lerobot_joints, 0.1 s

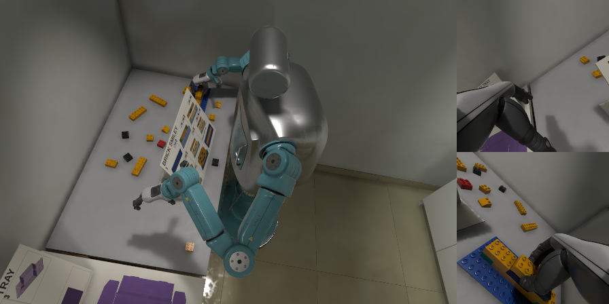R joints -49 34 35 126 39 -46 15, 257 -471 70, 2 1 -100, 97 -26 1, 27, tips 15 25 124, 21 67 125, 4 67 125. L joints 50 52 -42 130 41 -93 55, 463 233 243, -1 0 -100, -100 0 1, 96, tips 15 12 123, 21 -106 124, 4 -106 125. Torso joints 314. Base. Camera 368 666 1232, -16 -53 -83, -99 12 11
{"right_j1.pos": -48.9, "right_j2.pos": 34.0, "right_j3.pos": 35.4, "right_j4.pos": 125.8, "right_j5.pos": 39.3, "right_j6.pos": -45.6, "right_j7.pos": 15.4, "right_grip.pos": 28, "right_thumb_x.pos": 15.1, "right_thumb_y.pos": 25.4, "right_thumb_z.pos": 124.2, "right_index_x.pos": 20.9, "right_index_y.pos": 66.8, "right_index_z.pos": 125.3, "right_middle_x.pos": 4.1, "right_middle_y.pos": 67.3, "right_middle_z.pos": 125.2, "left_j1.pos": 50.0, "left_j2.pos": 52.2, "left_j3.pos": -42.1, "left_j4.pos": 129.8, "left_j5.pos": 41.1, "left_j6.pos": -92.7, "left_j7.pos": 55.4, "left_grip.pos": 100, "left_thumb_x.pos": 15.2, "left_thumb_y.pos": 12.0, "left_thumb_z.pos": 123.1, "left_index_x.pos": 21.2, "left_index_y.pos": -105.7, "left_index_z.pos": 124.2, "left_middle_x.pos": 4.1, "left_middle_y.pos": -106.2, "left_middle_z.pos": 125.3, "t1.pos": 313.5, "forward.pos": 0.0, "left.pos": 0.0, "turn_left.pos": 0.0}

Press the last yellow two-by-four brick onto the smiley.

{"right_j1.pos": -48.8, "right_j2.pos": 34.0, "right_j3.pos": 35.1, "right_j4.pos": 125.5, "right_j5.pos": 39.2, "right_j6.pos": -45.5, "right_j7.pos": 15.3, "right_grip.pos": 12, "right_thumb_x.pos": 15.1, "right_thumb_y.pos": 28.9, "right_thumb_z.pos": 123.3, "right_index_x.pos": 20.9, "right_index_y.pos": 63.8, "right_index_z.pos": 124.8, "right_middle_x.pos": 4.1, "right_middle_y.pos": 65.3, "right_middle_z.pos": 124.7, "left_j1.pos": 50.0, "left_j2.pos": 52.2, "left_j3.pos": -42.1, "left_j4.pos": 129.8, "left_j5.pos": 41.1, "left_j6.pos": -92.7, "left_j7.pos": 55.4, "left_grip.pos": 100, "left_thumb_x.pos": 15.2, "left_thumb_y.pos": 12.0, "left_thumb_z.pos": 123.1, "left_index_x.pos": 21.2, "left_index_y.pos": -105.7, "left_index_z.pos": 124.2, "left_middle_x.pos": 4.1, "left_middle_y.pos": -106.2, "left_middle_z.pos": 125.3, "t1.pos": 313.5, "forward.pos": 0.0, "left.pos": 0.0, "turn_left.pos": 0.0}
